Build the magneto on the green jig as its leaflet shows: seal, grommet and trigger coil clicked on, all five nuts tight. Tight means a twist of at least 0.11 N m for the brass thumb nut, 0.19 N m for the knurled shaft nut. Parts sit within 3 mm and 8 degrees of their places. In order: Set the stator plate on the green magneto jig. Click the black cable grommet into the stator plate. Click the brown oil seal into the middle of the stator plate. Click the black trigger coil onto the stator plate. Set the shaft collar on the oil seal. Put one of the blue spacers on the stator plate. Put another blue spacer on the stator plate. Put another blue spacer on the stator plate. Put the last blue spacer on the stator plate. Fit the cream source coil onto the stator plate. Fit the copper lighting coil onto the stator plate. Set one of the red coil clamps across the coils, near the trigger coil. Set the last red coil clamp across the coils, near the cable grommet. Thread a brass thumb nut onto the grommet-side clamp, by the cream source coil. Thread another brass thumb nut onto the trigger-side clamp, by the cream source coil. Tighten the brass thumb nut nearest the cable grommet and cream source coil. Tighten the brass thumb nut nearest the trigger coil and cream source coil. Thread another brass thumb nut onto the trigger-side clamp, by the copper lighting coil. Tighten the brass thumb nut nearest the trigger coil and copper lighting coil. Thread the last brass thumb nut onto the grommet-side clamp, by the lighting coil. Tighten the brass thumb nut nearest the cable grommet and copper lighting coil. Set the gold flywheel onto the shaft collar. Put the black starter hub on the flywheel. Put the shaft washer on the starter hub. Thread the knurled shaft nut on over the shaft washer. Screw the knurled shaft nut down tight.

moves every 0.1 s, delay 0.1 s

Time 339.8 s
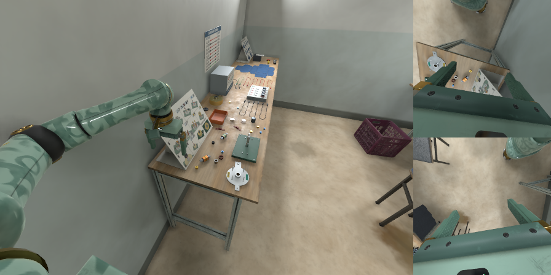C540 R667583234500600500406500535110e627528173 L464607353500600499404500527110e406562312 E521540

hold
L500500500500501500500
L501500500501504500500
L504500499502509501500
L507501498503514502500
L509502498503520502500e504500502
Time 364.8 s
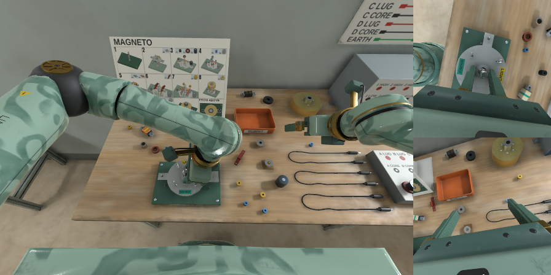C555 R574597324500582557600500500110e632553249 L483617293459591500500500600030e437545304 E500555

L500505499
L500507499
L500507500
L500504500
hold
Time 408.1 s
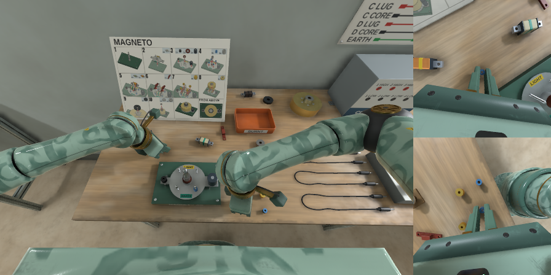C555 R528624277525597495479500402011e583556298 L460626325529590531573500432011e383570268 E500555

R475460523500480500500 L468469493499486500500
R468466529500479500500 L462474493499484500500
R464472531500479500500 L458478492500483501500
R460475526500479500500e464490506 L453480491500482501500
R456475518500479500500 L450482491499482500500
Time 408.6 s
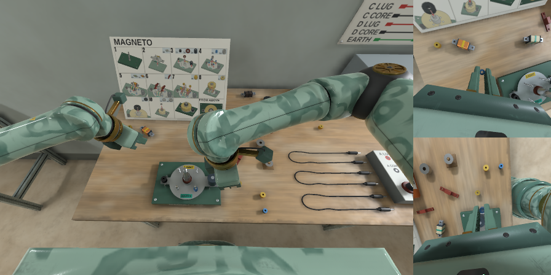C555 R512605291526597504517499401011e567544304 L441610321519591538590500456011e370556256 E500555

R453475505501479501500 L449484491500482500500
R452477495501478501500 L451486490500482500500
R452485487501477501500e454498495 L456488491500482500500
R455497482500477501500e458510492 L462492493500483501500
R465519484500474501500e469531489 L464498494500487501500
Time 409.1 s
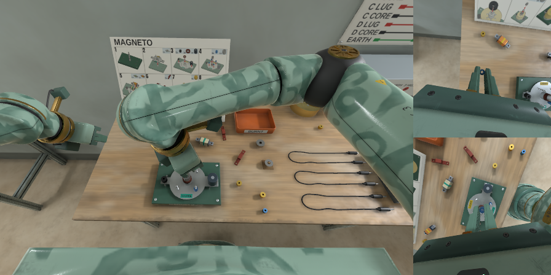C555 R486595291522597514557499418011e541541303 L415603317505591542599500490011e362542240 E500555

R477539489500472501500e484551486 L468503494500491500500
R488546493500475501500e497558484 L481503496
R496541496501482501500e505550484
R500526499501490501500e505531490 L500500500
R501509499e503511496
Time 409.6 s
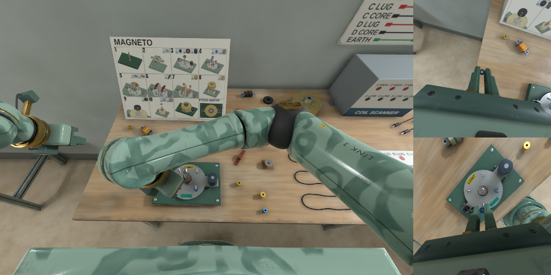C555 R476613286514597522586499448011e538565295 L404604314500591542600500501011e361537235 E500555

hold
hold
hold
hold
hold
L501499500
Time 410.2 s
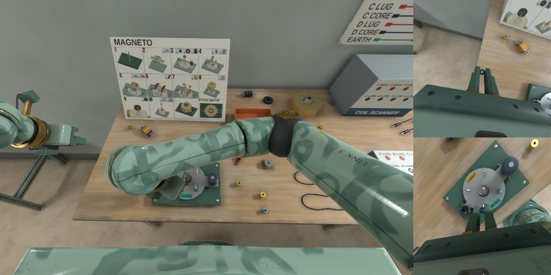C555 R477614286513597522586500449011e539566295 L404604315500591542600500501011e361537235 E500555

hold
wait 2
R500503500
R500506501
R500507501
R500506500
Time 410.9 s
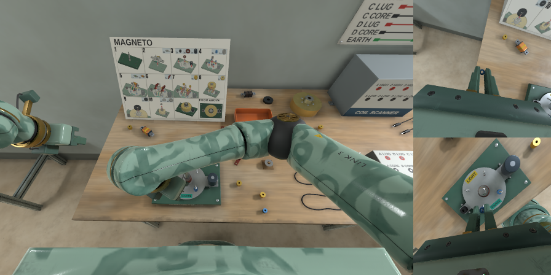C555 R476617287513597522586500449011e539567294 L404604315500591542600500501011e361537235 E500555

R500505500 L500500500
hold
hold
hold
R500509500
R501518500
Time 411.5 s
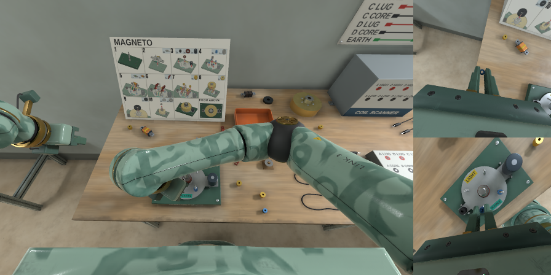C555 R476618287513597522586500449011e539570293 L404604315500591543600500501011e361537235 E500555

R501517500
R500511499e501512493
R500506499
hold
hold
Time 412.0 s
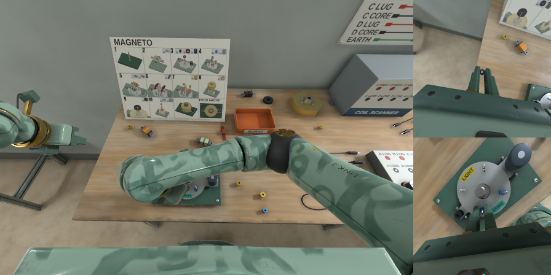C555 R476625287513597522586500449011e540575291 L404604315500590543600500501011e361537235 E500555

R500501500500500500510
R500501500500500500508
hold
R500500499
R500496499 L503499499500501500500
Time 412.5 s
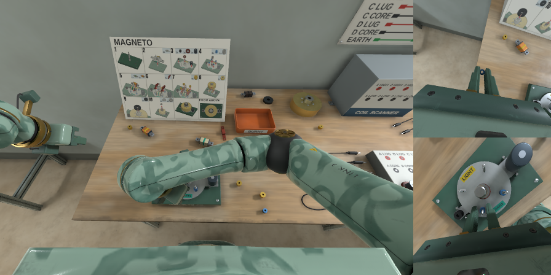C555 R477625287513597522586500449019e540575290 L404604315500591542600500501011e361537235 E500555

R500481499 L517501496500506500500
R500464500500502500500 L532503493500512500500
R503453501501508499500 L540504492500515500500
R508448502502515498509e493443520 L542503492500516500500
R519452505502520497500 L542503491500517500500
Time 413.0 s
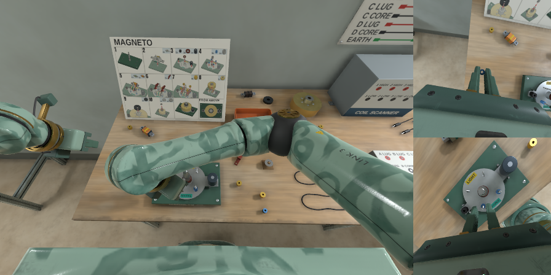C555 R478609287516596523581500442022e538555299 L418605312508591542598500482011e363543241 E500555

R532461508502523497500 L542503491500517500500
R544481511502521497500 L543504491499517500500
R551500512501519497500e541487509 L543504492499517500500
R554512508501517497500e544501505 L542503492500516500500
R554517502501516497500e544503502 L541503492500516499500
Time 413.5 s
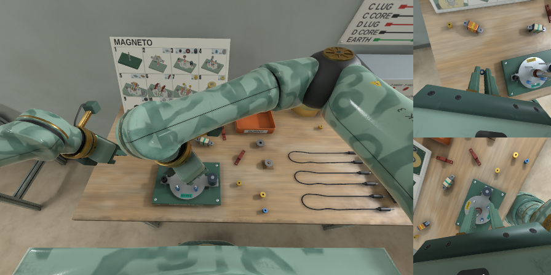C555 R499598292527595518554500416028e555540305 L442607307520591536587500451011e368555253 E500555

R552519493501517497500e540505499 L539504491500517499500
R551520485501517496500e536506497 L536504492500517500500
R548520477501516496500e531506496 L533504493500516500500
R544520470500516497500e528506495 L530504494500516500500
R542521467500518497500e525510493 L528505494500516500500
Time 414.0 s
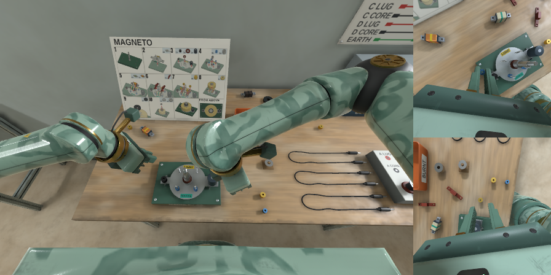C555 R526609285536593510526500404028e575544303 L462610303531591528567500426011e378565264 E500555

R539523467500518496500e523515492 L526506494500514500500
R531528472500515496500e518521491 L527511494500511499500
R522529480500511497500e514524490 L527514495500509499500
R512518489500506499500 L517510497
R504505496
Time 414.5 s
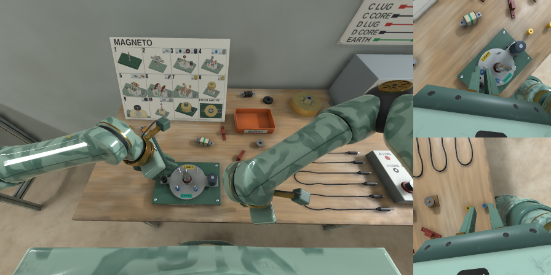C555 R543623271542591500500500400028e584554298 L477615300537591520549499413011e387572271 E500555

hold
hold
R500500500
hold
R500506500 L501501499
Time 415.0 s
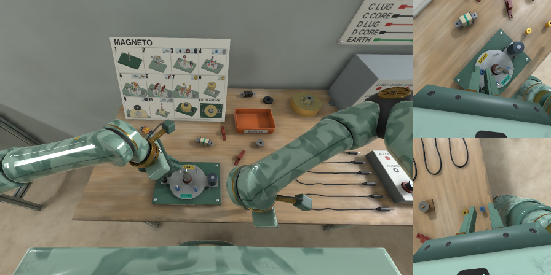C555 R543623271542591500499500400028e584554298 L477616300537591520549499413011e387572270 E500555

R499516502 L503504500
R499518502 L503506500
R500512501500500500500 L501508499
R500505500 L500507499
hold
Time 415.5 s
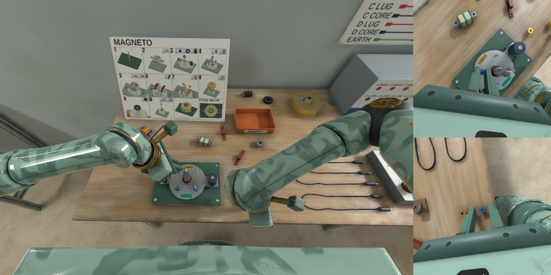C555 R543630272542591500499500400028e584559297 L478618301538590521549500413011e387574270 E500555

hold
R500500500500500500472 L499505499499500501500
hold
hold
hold
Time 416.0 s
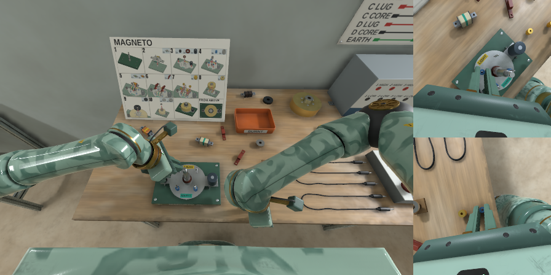C555 R543630272542591500499500400011e584559297 L478618301538590521549500413011e387574270 E500555

hold
hold
L500499499
L500494499
L500493500
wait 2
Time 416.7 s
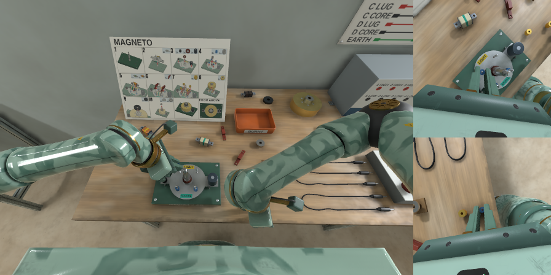C555 R543630272542591500499500400011e584559297 L478616300537591521549500413011e388573271 E500555

hold
L500502499
L499505498
L499507499
L499507500
hold
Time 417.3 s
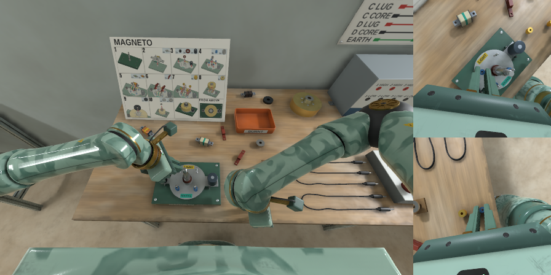C555 R543630272542591500499500400011e584559297 L478618300537591520549500413011e387574270 E500555

L500501499
hold
hold
L500509500
L500518500
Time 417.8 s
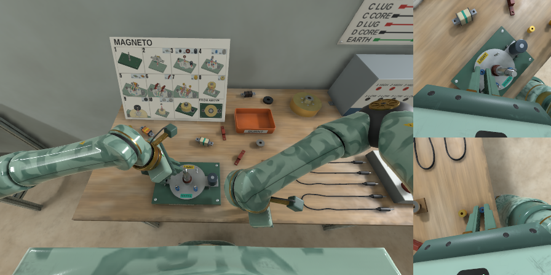C555 R543630272542591500499500400011e584559297 L478620300537591521549500413011e388575269 E500555

L500517500
L500511500
L500505500
hold
hold
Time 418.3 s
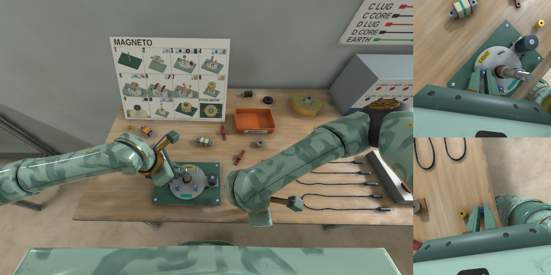C555 R543630272542591500499500400011e584559297 L478626300537591521549500413011e388577267 E500555

L500500499500500500510
L500500499500500500508
hold
L500500500
L500491500
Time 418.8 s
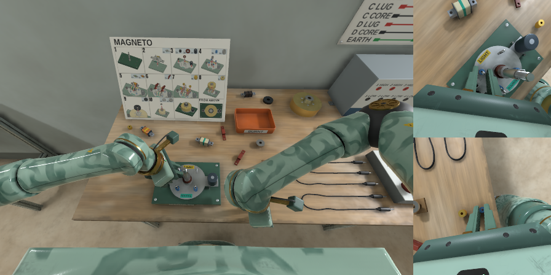C555 R543630272542591500499500400011e584559297 L478626300537591521549500413019e388577267 E500555

L500475500
R500489502500495500500 L500462500500499500500
R498472508500485500500 L501455501500497501500
R496465520500474500500e497474509 L502451504500495501500
R494470534500465500500e505484502 L502451509500494500500
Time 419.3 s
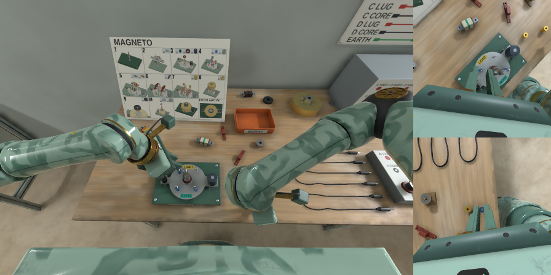C555 R542620276541591509521500402011e584552299 L478606301536591523553500415019e388567276 E500555

R492479546500460500500 L504455518500493500540
R490488553500460500500 L507463529500493500540
R486493554501459500500 L509476538499493500540
R480495552501457500500e518530482 L510493544499494500533
R470495543501454501500 L508507547500495500500
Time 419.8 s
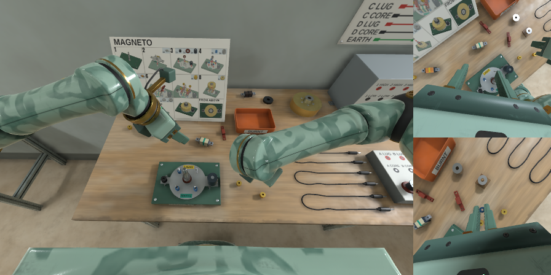C555 R534613303523591534584499446011e593557294 L481590319532591526564500423085e395557287 E500555

R459495528501452501500 L505516547501494499500
R450495511502453501500 L496522544501494499500
R446495496501457502500 L485525539501494500500
R446497485500458502500 L474525531501493500500
R446499481500456501500 L463524521501493500500
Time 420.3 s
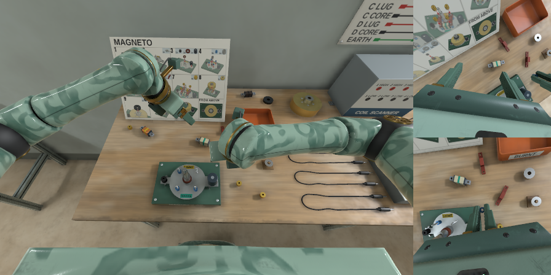C555 R508611307489591540596499528011e586567293 L477602341529591529572499431085e400563287 E500555

R451503481500460501500 L456523511501494500500
R461510484500469502500 L453521504501495500500
R474511489500480502500 L453521500501495500500
R489506495 L454521498501494500500
R498501498500498500500 L458522499500494500500
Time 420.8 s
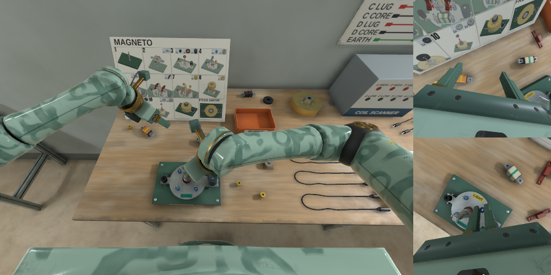C555 R490614301471591530572500570011e578572293 L451614344526591533579500439085e386566274 E500555

R500500499 L466524499500496500500
L478520499
L491509499
hold
hold
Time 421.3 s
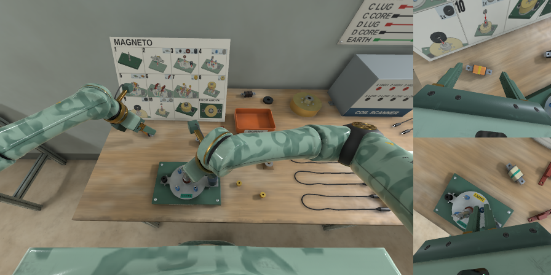C555 R490614300471591530571500570011e578572293 L441622344525591534581500442085e382567269 E500555

hold
R500503499 L499512502
R500506499 L498522503500499500500
R500507499 L498519502
R500506499 L499511500
R500503500 L500504499
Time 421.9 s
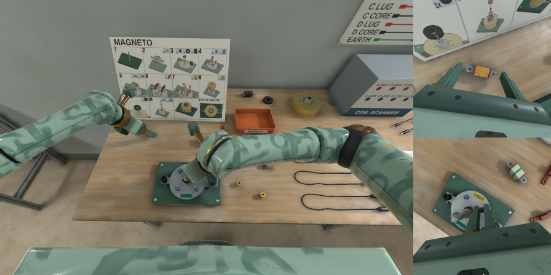C555 R490617300471591530572500570011e578573292 L440630345525591534582500442085e384570268 E500555

Re501504498
hold
L500500500500500500460
L500499500500500500460
L500499500500500500460
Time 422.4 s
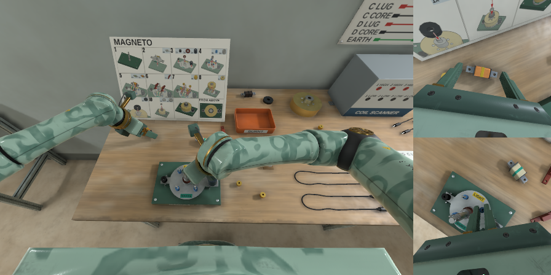C555 R490617300471591530571500570011e578574291 L440630345525591534582500442071e384570268 E500555

L500499500500500500490
L500499499500500500490
L500499499500500500490
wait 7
L500499499
hold
hold
hold
R500509499
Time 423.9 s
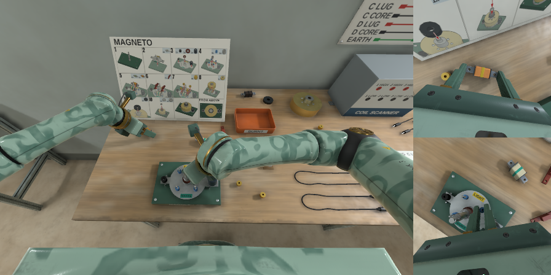C555 R490617300471591530571500570011e578574291 L440630344525591534582500442068e383570268 E500555

R500518499
R500517500
R501512500
hold
R500502499
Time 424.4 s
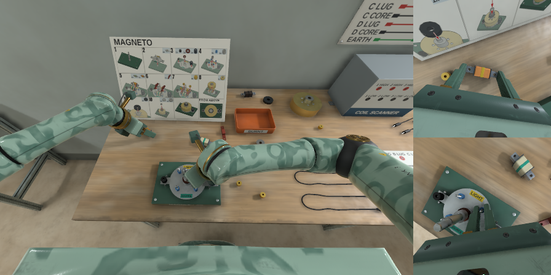C555 R490624300470591530572500570011e579578289 L440630344525591534582500442068e383570268 E500555

hold
hold
R500502499500500500510
R500502499500500500509
hold
hold
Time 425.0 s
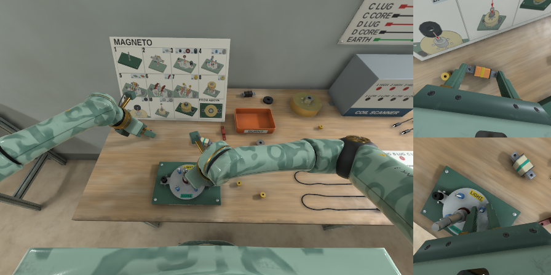C555 R490625300471591530572500570020e579578289 L440630344525591534582500442068e383570268 E500555

R500491500
R500476500
R500463500499504499500
R499456501498513498500
R500454505496522497500
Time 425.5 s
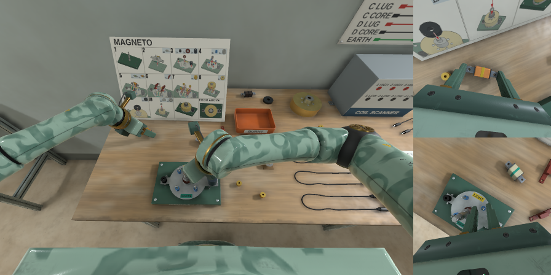C555 R490610300474591532578500563020e575570295 L440630344525591534582500442068e383570268 E500555

R501454511494529497500
R504466520494534497540
R507487531493535497540
R508508537493531498540
R508524536495525499527e495511498
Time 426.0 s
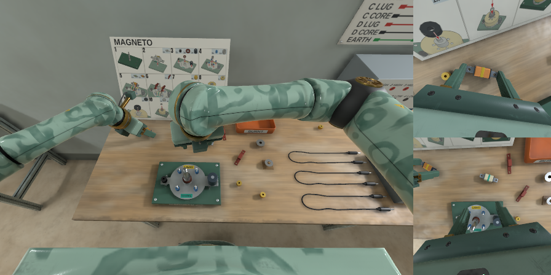C555 R493599314498596528600500508068e566552303 L440630344525591534582500442068e384570268 E500555

R508532533496522500500e495521495
R508535531496523501500
R507534529497521501500
R505533524498514500500
R504525516500507500500
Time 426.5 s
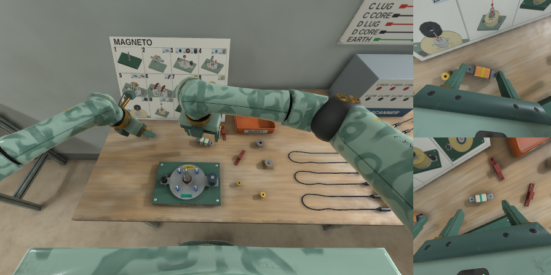C555 R496617330507598519595499470086e562562300 L440630344525591534582500442068e383570268 E500555

R502512507
R500502501501500501500
R500499499
hold
R500505499
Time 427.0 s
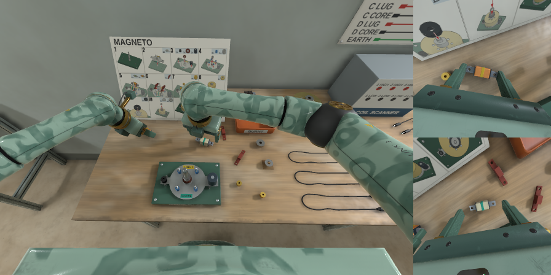C555 R496620332507598520595500468086e562563299 L440630344525591534582500442068e383570268 E500555

R499513499
R499518500
R500517500
R500512499
R500506499
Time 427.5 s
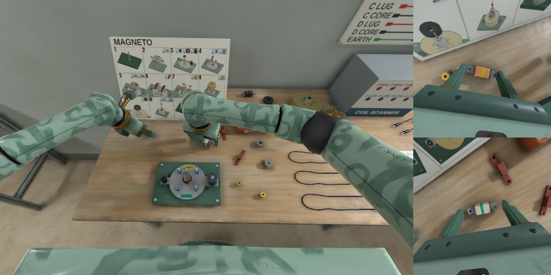C555 R496628332507598520595500468086e561568297 L440630344525591534582500442068e383570268 E500555

R500503499
hold
hold
R500499500500500500460
R500499500500500500460
